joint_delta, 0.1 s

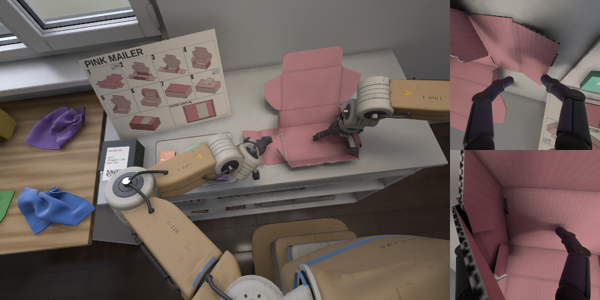R joints 92 -8 -109 66 -74 -6 75, 451 -61 784, 21 -9 -97, 0 100 -9, 111, tips 0 -65 146, 0 63 147. L joints 79 49 -97 120 -45 -42 59, 452 210 815, 58 -23 -78, -1 96 -29, 47, tips 0 36 147, 0 -28 147. Torso joints 439. Base. Camera 108 282 1559, 40 4 -91, -9 -99 -8

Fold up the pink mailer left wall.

R488504494499517493495485t500508503i500499501 L512487508504479509527483t500479496i500500500 T499 B500500500
